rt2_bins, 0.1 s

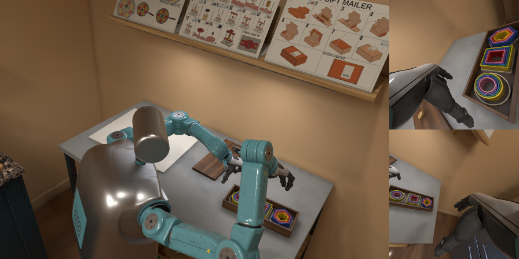R 436 -362 390, 0 0 -100, 100 0 0, 96, tips 15 -12 123, 21 106 124, 4 106 125. L 566 -17 102, 0 1 -100, -100 0 0, 72, tips 15 12 123, 15 -106 124, 6 -44 74. Base. Camera -149 -897 1110, 40 72 -56, 89 -45 6

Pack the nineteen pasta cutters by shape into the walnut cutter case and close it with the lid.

0 128 128 128 128 128 128 0 128 128 128 128 128 128 128 128 128 128 148 128 129 128 129 63 128 128 128 128 128 128 128 128 128 128 128 128
